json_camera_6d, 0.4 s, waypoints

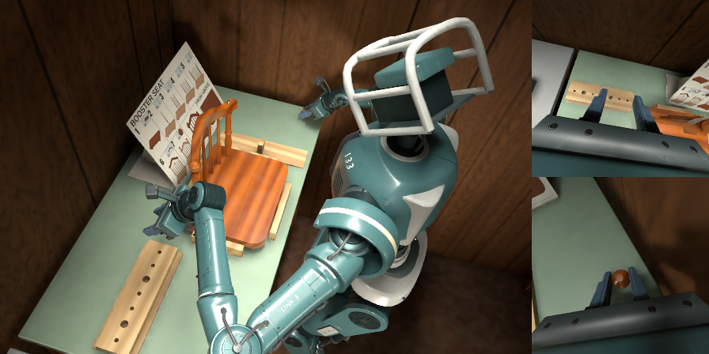R 145 -243 1822, -60 18 78, 52 -65 55, 29. L -255 102 1111, -66 29 69, 30 -75 59, 46. Base. Camera 1302, 7 -61 -79
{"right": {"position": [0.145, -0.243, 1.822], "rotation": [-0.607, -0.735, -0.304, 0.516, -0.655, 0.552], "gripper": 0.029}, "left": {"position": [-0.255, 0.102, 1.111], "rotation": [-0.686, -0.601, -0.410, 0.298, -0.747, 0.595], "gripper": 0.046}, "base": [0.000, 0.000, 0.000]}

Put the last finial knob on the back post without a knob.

{"right": {"position": [0.129, -0.267, 1.758], "rotation": [-0.620, -0.717, -0.318, 0.487, -0.669, 0.561], "gripper": 0.000}, "left": {"position": [-0.255, 0.102, 1.111], "rotation": [-0.686, -0.601, -0.410, 0.298, -0.747, 0.595], "gripper": 0.046}, "base": [0.000, 0.000, 0.000]}
